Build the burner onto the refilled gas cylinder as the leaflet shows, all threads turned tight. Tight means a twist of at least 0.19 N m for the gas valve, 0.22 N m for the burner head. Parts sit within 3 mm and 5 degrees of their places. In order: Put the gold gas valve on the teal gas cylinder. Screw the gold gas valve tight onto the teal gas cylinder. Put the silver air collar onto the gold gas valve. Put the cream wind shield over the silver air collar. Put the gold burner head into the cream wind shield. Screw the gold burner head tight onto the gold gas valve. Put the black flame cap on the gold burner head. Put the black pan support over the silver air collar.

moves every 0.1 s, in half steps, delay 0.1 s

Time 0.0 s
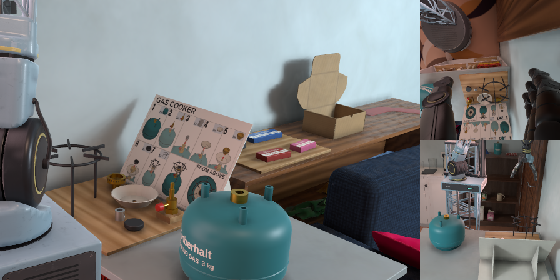C517 R373573604500600500439500579152t500408676i530590678m500590678r470590678e419463506

hold
Ri500503499r500503499
Ri500513494r500513494
Ri500520490r500520490
Ri500528483r500528483
Ri500522485r500522485
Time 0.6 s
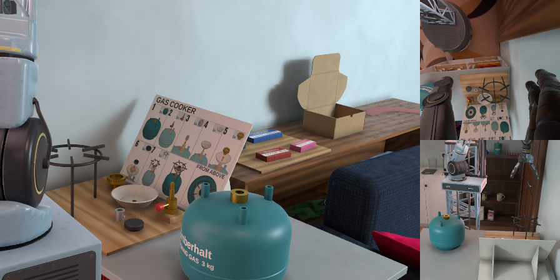C517 R373573604500600500439500579152t500408676i530606671m500590678r470606671e419463506

Ri500512491r500512491
Ri500506495r500506495
Ri500503497r500503497
hold
R519510505t500504500i500502498m500497500r500502498
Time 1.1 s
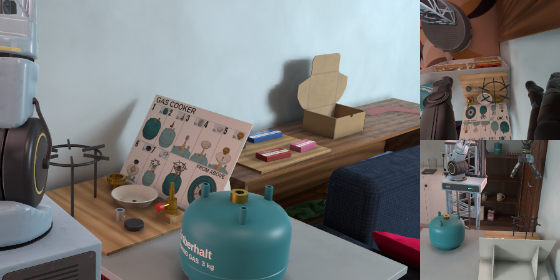C517 R373573604500600500439500579152t500407676i530622659m500590678r470622659e419463506

R547528513t500507500m500493500
R579544523500498500500t500510500m500490500
R597554527500496500500t500510500m500490500
R605560527t500510499m500490499
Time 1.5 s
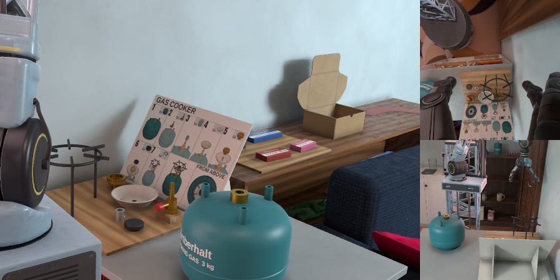C517 R384580607500600499438500578142t500416676i530622660m500581679r470622660e421464508

R608562528500496500500t500508499m500490499
R608562531t500507500m500489500
R608562531502496499500t500506500m500489500
R608562531502496499500t500507500m500489500
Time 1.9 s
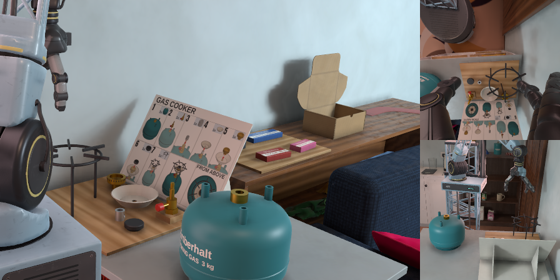C517 R403591613500600499436501577122t500425676i530622660m500570678r470622660e428467514

R608562528502494499500t500507500m500489500
R607560529t500508500m500489500
R607560529502496499500t500508499m500489500
R607562529502496499500t500509500m500488500
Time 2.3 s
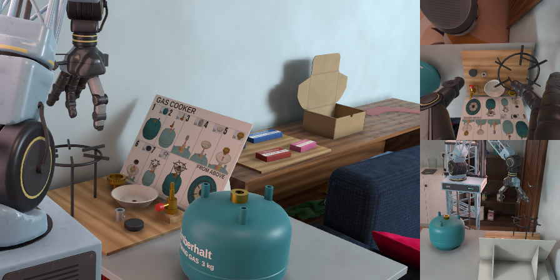C517 R428605620500600499433500575098t500433676i530622660m500555678r470622660e437472523

R608562531502494499500t500509500m500488500
R608560531t500509500m500488500
R607562529502496499500t500509500m500489500
R607564529502496499500t500509500m500495500
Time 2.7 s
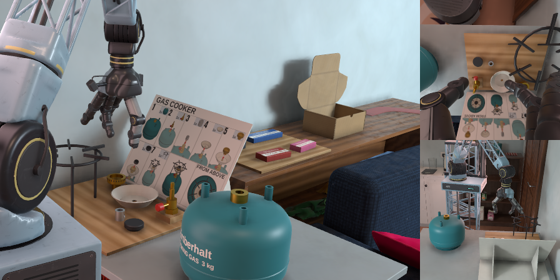C517 R450618626500600499431500572075t500443676i530622660m500541678r470622660e448480532

R604564529502496499500t500509500m500495500
R601568528502496499500t500511500e551554541
R598570528t500512500m500498500e550558539
R581568524503498500500t500507500e545556536
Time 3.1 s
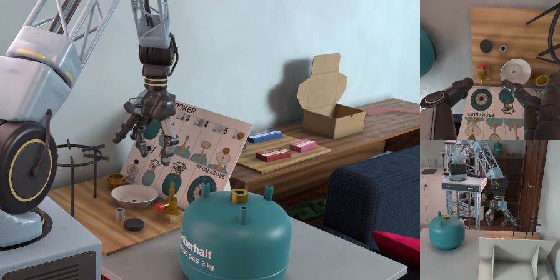C517 R471632632500600499429501570058t500454676i530622660m500535678r470622660e460491541

R560562516503498500500t500507498i500501499m500488497r500501499
R532542507502498499500t500501500i500503497m500499500r500503497
R513518503t500504500m500502500
Ri500505496r500505496
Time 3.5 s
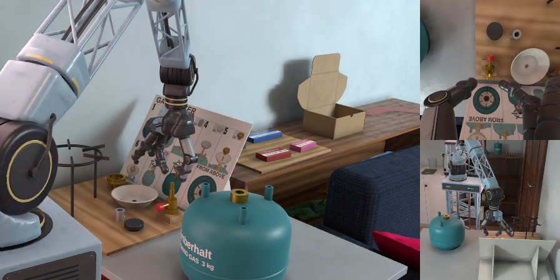C517 R483644636500600499428500569047t500460675i530621660m500530677r470621660e467501547

hold
Ri500503497r500503497
R498510501
R498526501
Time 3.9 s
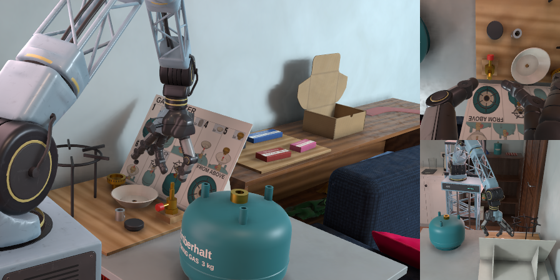C517 R482643636500600500428500569048t500463676i530625657m500534678r470625657e467501547

R498544501
R500556500
R499558498
R500556500
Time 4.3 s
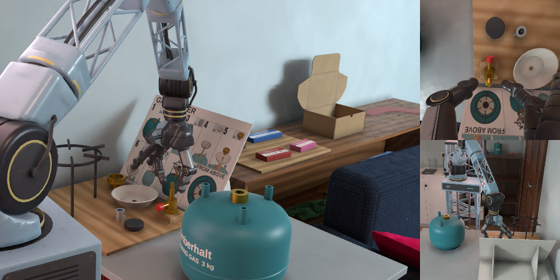C517 R482653636500600500428500569048t500463676i530625657m500534678r470625657e468505550

R500552500
R500546500
R499534498
R499522498
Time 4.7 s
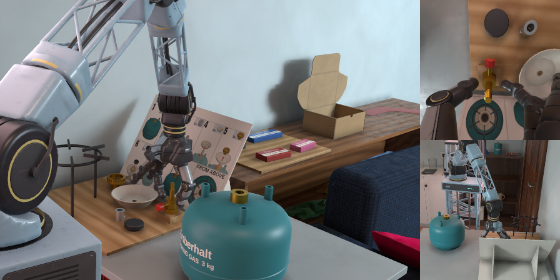C517 R482663636500600500428500569048t500463676i530625657m500534678r470625657e469512555

R500512500
hold
R500500500
hold
hold
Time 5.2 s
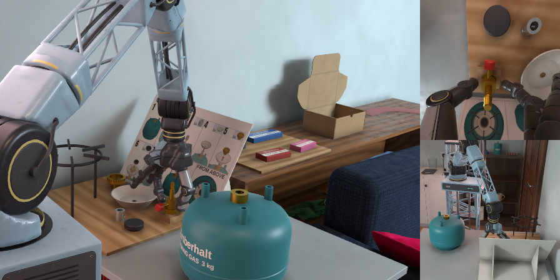C517 R482666636500600500428500569048t500463676i530625657m500534678r470625657e470514556

Rt500504500m500497500
Rt500505500m500496500
Rt500505500
Rt500505500m500496500
Rt500505500m500496500
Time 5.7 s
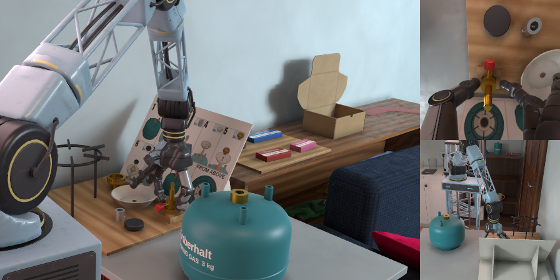C517 R482666636500600500428500569040t500468676i530625657m500531678r470625657e470514556

Rt500505500
Rt500505500m500496500
Rt500499500m500496501
hold
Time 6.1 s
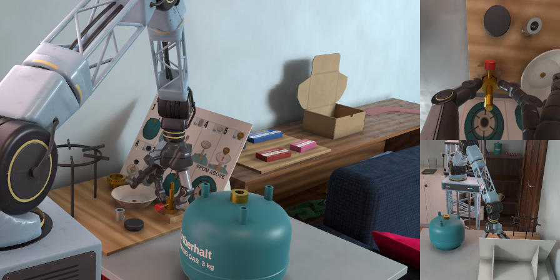C517 R482666636500600500428500569031t500472676i530625657m500526678r470625657e470514556

Rt500498500m500496500
Rm500495500
Rm500494500
Rm500499500
Rt500508498i500497502m500489496r500497502
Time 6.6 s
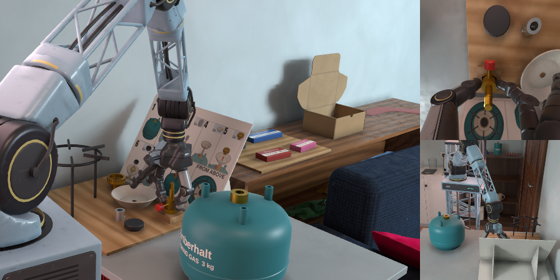C517 R482666636500600500428500569029t500470676i530625657m500522679r470625657e470514556

Rt500517495i500493506m500477490r500493506
Rt500525491i500493506m500466483r500493506
R500482497t500523491i500492506r500492506
R502454496t500524491i500492506m500465483r500492506
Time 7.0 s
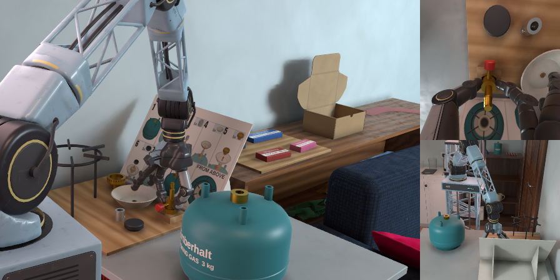C517 R482666636500600500428500569024t500473675i530619662m500520678r470619662e470514556

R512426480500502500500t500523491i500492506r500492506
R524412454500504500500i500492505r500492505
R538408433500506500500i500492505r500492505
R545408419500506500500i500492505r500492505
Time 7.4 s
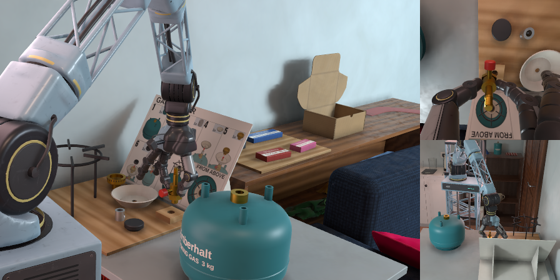C517 R485651630501600501429500570023t500473675i530609669m500520678r470609669e470504549

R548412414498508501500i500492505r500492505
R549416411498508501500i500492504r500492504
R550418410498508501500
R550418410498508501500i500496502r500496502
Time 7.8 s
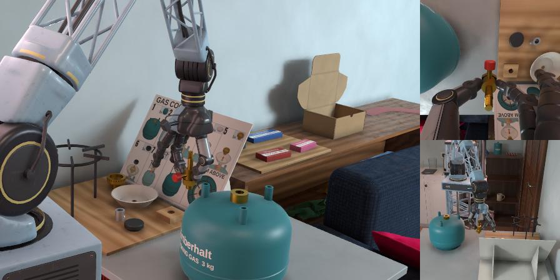C517 R495633612501600501433500574013t500477674i530599674m500513675r470599674e471488531

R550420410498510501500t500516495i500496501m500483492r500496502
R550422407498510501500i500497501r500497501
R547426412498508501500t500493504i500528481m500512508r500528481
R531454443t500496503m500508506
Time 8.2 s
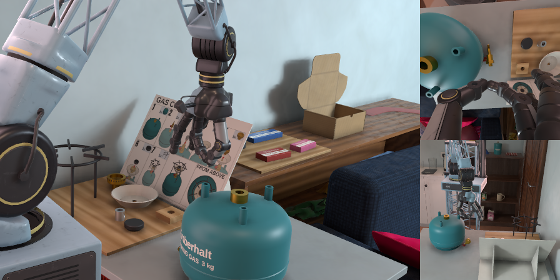C517 R504619596500600501437499578000t500485673i530594676m500502672r470595676e470475513

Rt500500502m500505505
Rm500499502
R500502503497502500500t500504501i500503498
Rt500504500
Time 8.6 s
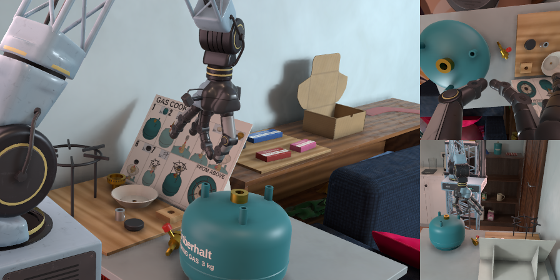C517 R508613589500600501438499579002t500483676i530624657m500508678r470624657e469472507

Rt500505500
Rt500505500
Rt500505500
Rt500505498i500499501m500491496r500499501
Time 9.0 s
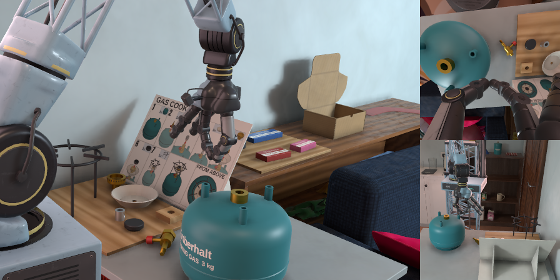C517 R508613589500600500439500579000t500487676i530625657m500508679r470624657e468472507

Rt500503498i500493506m500494497r500495504
R492492496502498499500t500499499m500497498
R473476489502494499500t500485501i500497502m500515501r500498502
R445468478505480493500t500473501i500503497m500535501r500503498
R417478468513456484500t500468500i500506495m500542500r500504497
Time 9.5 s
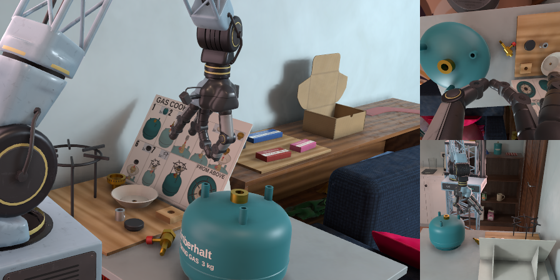C517 R506611588501600501438500578001t500485676i530619662m500509678r470620660e466470505

R400498460519436479500t500470499
R397516460525424480500
R411540470527426483500r500501499
R429570486527434486500
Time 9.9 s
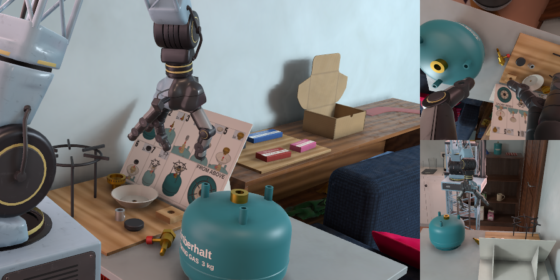C517 R487610581510598516412501547074t500452676i530625657m500549678r470624658e453461492

R447584502521452491500
R468580511510474497500
R483568514
R490564516501500502500
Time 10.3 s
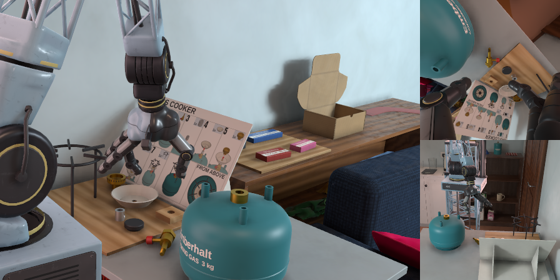C517 R476624581509594533401504513080t500447676i530625657m500551678r470624657e455463496

R495568519
R499576524
R502584527
R505594532
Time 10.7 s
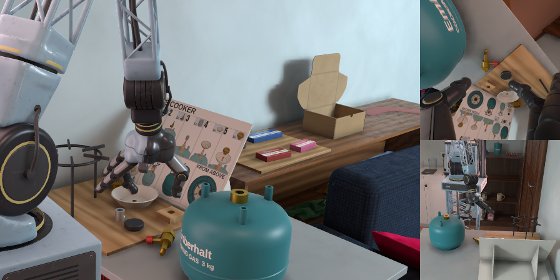C517 R474639585508594533401503513081t500447676i530625657m500551678r470625657e456470512

R507598533
R508586529
R506562523
R503530510
